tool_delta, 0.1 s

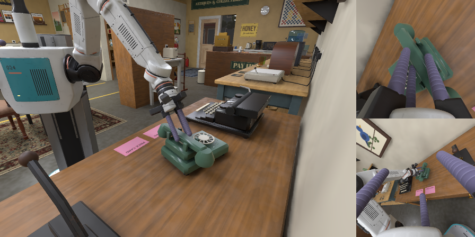R -487 -44 495, 95 20 -24, -25 1 -97, 116. L 25 289 511, 39 76 -52, -92 31 -25, 39. Camera 405, 0 41 91, 100 -1 0

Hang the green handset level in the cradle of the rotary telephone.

R500500500500500500500 L500500500500500500491
